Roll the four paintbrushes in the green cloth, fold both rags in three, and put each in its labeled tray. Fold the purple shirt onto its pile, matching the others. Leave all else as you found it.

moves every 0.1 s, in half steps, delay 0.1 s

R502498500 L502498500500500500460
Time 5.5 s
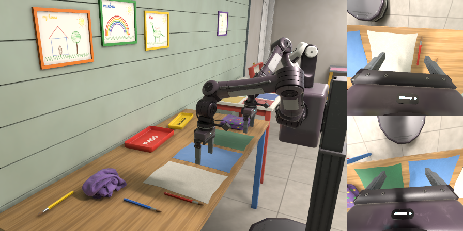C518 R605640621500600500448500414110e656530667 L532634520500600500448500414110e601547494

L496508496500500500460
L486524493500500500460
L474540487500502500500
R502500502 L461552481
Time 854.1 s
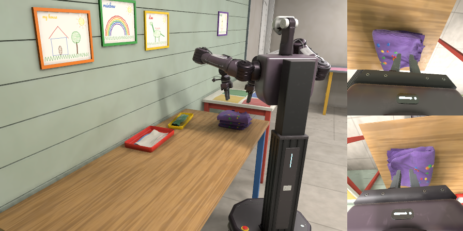C518 R634632738490599513453506412021e709534732 L600631755517599498547494588022e543546700

hold
hold
R504500498 L504500498
hold
R504500498
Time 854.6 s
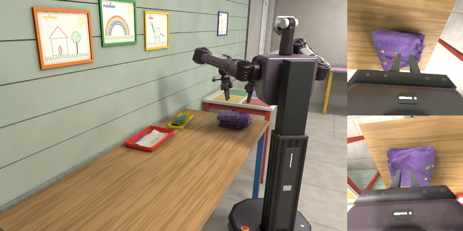C518 R633632738490599513453507412021e709534732 L600632755517599498547493588022e543546700

hold
hold
R502490494502500498540 L496490496504500500540
R502480490506500494540 L490480494508500500540
R499470484508500492540 L484470491512498498540
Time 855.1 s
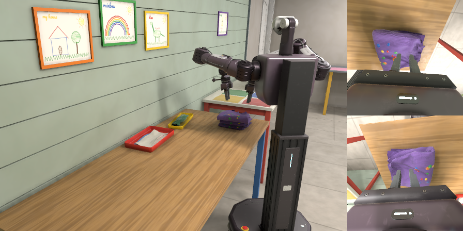C518 R634631738490599513453507412021e709534732 L600631755517599499547492588022e542546699

R499466480508502492540 L480466491512498498540
R499466482508502490540e471472483 L482466493512500500540
R501470486508500492540e473472481 L486470495512500500535
R504476488506500494527e479474483 L490476494508500500500
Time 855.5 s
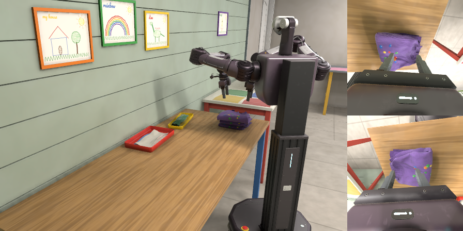C518 R633624734497598519453516413062e703528729 L596624754518598508546484587062e537546691

R504482490504500496500e481478485 L492482496506500500500
R502490494 L498488498
R502496498502500498500
hold
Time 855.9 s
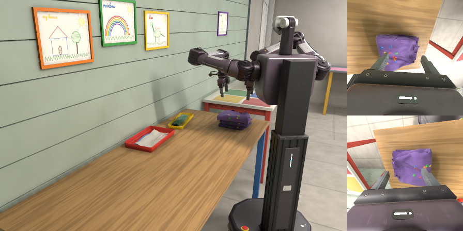C518 R633621732500597522454520414089e700523726 L593620753519597513546479586089e535546687

R502500498500500500500
hold
B493500500
B482500500
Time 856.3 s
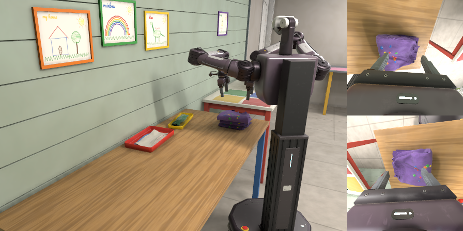C518 R633621733501597523454521414089e700523726 L593620753519597513546479586089e535546687

L502496492 B469500500
B458500500
B449500500
B443500500
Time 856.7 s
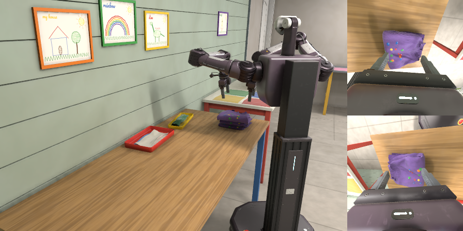C518 R634621721501597522454520414089e701523713 L594621742519597513546480586089e535546674

B439500500
B438500500
B439500500
B443500500
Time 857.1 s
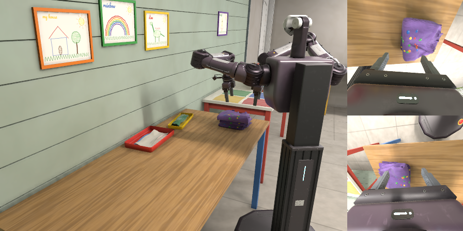C518 R636621694501597523454521414089e702523687 L596620715519597513546479586089e537546648

B450500501
B459500501
B470500500
B483500500
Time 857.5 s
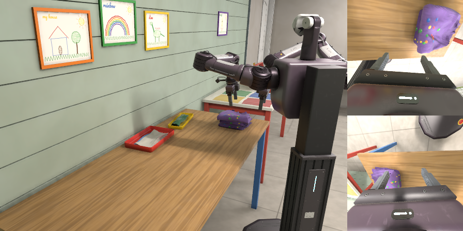C518 R637620671501597523454521414089e704523665 L597620692519597514546479586089e539546626

R502500504
hold
hold
hold
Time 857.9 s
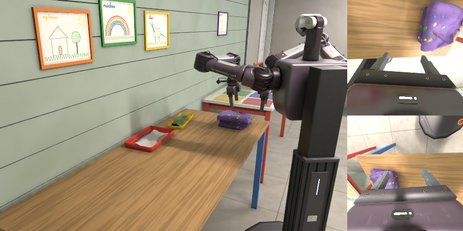C518 R638621668501597523454521413089e704523661 L598621688519597513546480586089e539546622

hold
hold
hold
hold
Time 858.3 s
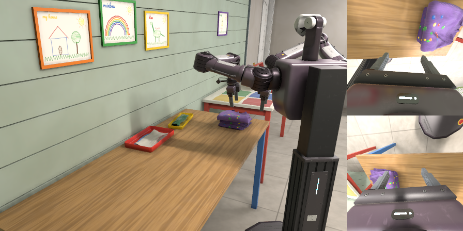C518 R638620667501597523454521414089e704523661 L598620688519597513546479586089e539546621

hold
L502498498
hold
hold
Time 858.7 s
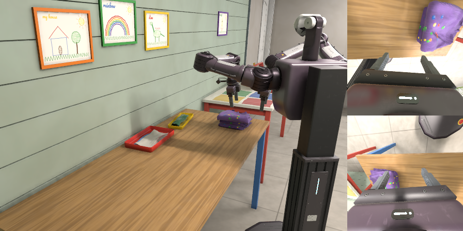C518 R637621668501597523454521413089e704523660 L598621688519597513546480586089e539546621

hold
hold
hold
hold
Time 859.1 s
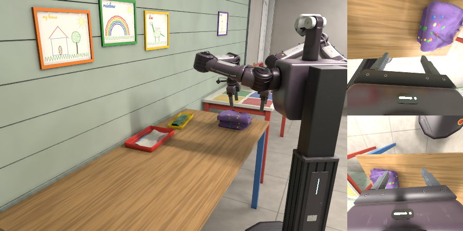C518 R638621667501597523454521413089e704523660 L598620688519597513546479586089e539546621

hold
hold
hold
hold
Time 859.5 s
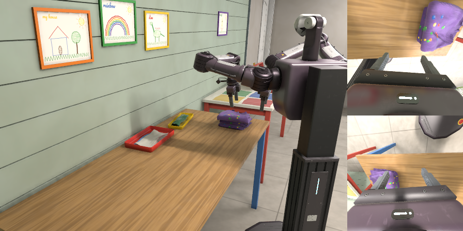C518 R638621667501597523454521413089e704523660 L598620688519597513546479586089e539546621

hold
hold
hold
hold
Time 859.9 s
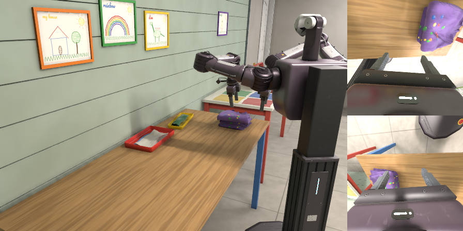C518 R638621667501597523454521413089e704523660 L598620688519597513546479586089e539546621

done
